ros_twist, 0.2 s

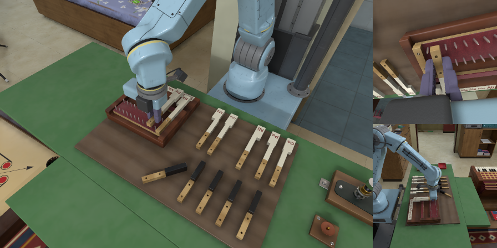R 498 -79 72, 1 0 -100, 5 -100 0, 11. Camera 787 209 520, -54 -36 -76, -57 82 1

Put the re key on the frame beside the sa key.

twist: {linear: {x: 0.000, y: 0.000, z: -0.030}, angular: {x: 0.00, y: 0.00, z: 0.00}}
gripper: {position: 0.000}
